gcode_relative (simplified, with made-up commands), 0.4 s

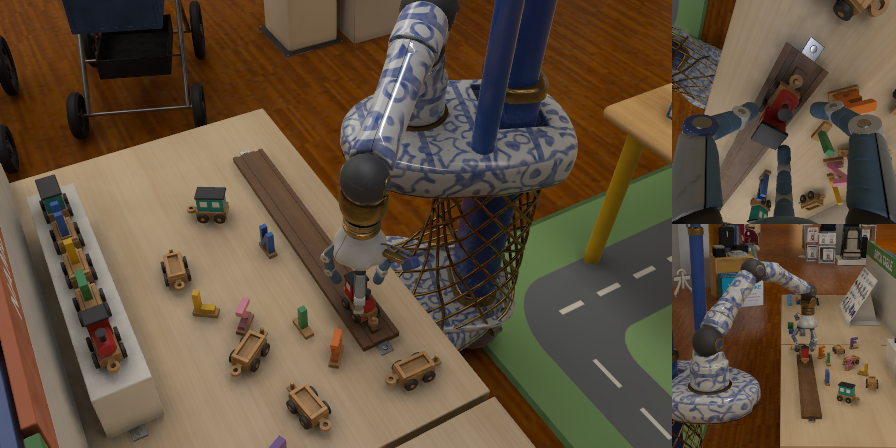R 265 512 901, 1 -4 -100, 92 38 0, 66, tips 0 -41 147, 36 21 146, -35 20 146. Base. Camera 400 1272 1796, -9 -71 -70, -99 13 0

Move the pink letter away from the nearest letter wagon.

G91 G1 X-0.4 Y-0.5 Z34.6 A0.0 B0.0 C0.0 S66.0
